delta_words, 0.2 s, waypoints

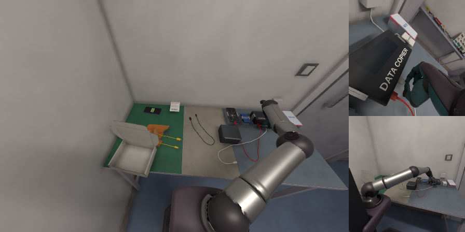R 674 693 520, -10 99 -5, 99 9 -11, 0, tips 16 40 107, 19 52 109, 7 45 63, -10 43 56, -21 41 51. Base. Camera 729, 0 73 68, 100 0 0

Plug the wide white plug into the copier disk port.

R left 3 up 1 away 13 tipaway 0t505525480i506477479m500500500r500500500l500500500
